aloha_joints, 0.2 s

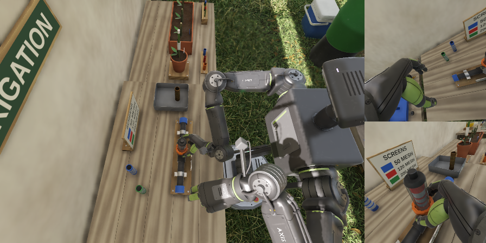R joints 91 3 -111 104 -134 109 12, 495 -5 106, 68 19 -71, 27 -96 0, 52, tips 15 12 124, 24 78 125, 6 79 125, -10 43 56, -22 42 51. L joints 125 55 -85 118 88 -99 71, 418 219 362, 0 0 -100, -99 -17 0, 75, tips 15 -2 124, 24 -92 126, 6 -92 126, -10 -40 66, -21 -39 59. Torso joints 403. Base. Camera 504 276 983, -1 -44 -90, -100 1 1
[2.181, 0.954, -1.489, 2.065, 1.535, -1.725, 1.239, 0.78, 0.015, -0.002, 0.124, 0.024, -0.092, 0.126, 0.006, -0.092, 0.126, -0.010, -0.040, 0.066, -0.021, -0.039, 0.059, 1.587, 0.054, -1.940, 1.817, -2.343, 1.905, 0.215, 0.54, 0.015, 0.012, 0.124, 0.024, 0.078, 0.125, 0.006, 0.079, 0.125, -0.010, 0.043, 0.056, -0.022, 0.042, 0.051, 0.403, 0.000, 0.000, 0.000]

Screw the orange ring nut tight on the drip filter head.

[2.184, 0.952, -1.491, 2.066, 1.537, -1.724, 1.242, 0.78, 0.015, -0.002, 0.125, 0.024, -0.092, 0.126, 0.006, -0.092, 0.126, -0.010, -0.040, 0.066, -0.021, -0.039, 0.059, 1.600, -0.148, -1.951, 1.478, -2.020, 2.023, 0.435, 0.38, 0.017, 0.038, 0.119, 0.023, 0.066, 0.123, 0.006, 0.066, 0.121, -0.010, 0.044, 0.056, -0.022, 0.042, 0.051, 0.403, 0.000, 0.000, 0.000]
